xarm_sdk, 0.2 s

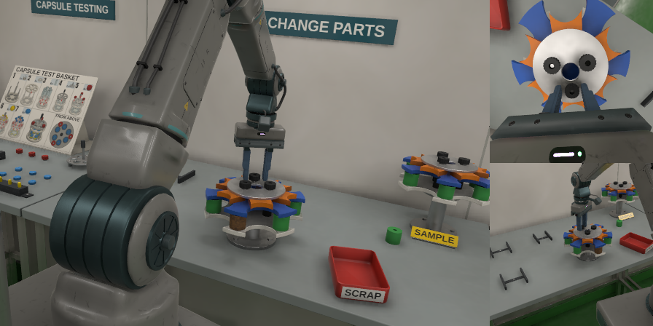R 587 111 151, 0 0 -100, -62 78 0, 36. Base. Camera -242 -330 476, 83 47 -30, 52 -85 8
arm.set_servo_cartesian([587.0, 111.0, 151.1, 179.9, 0.3, -141.5])
arm.set_gripper_position(276)
base.move(0.0, 0.0, 0.0)

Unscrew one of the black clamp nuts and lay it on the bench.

arm.set_servo_cartesian([586.6, 112.0, 151.0, 179.9, 0.3, -141.5])
arm.set_gripper_position(0)
